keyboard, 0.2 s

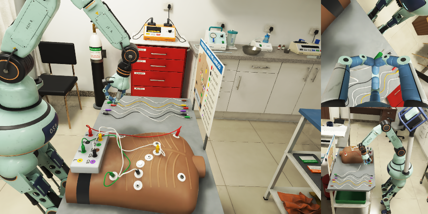R -193 502 883, -33 94 -3, -34 -9 94, 1, tips 0 -9 132, 7 4 129, -6 7 133. Base. Camera 631, 3 50 86, 100 -6 0

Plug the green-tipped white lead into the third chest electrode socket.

> d18 r24 s36 k4 e7 l8 x1 thumb 0 1 -1 index -2 -1 -2 middle 1 -1 -2
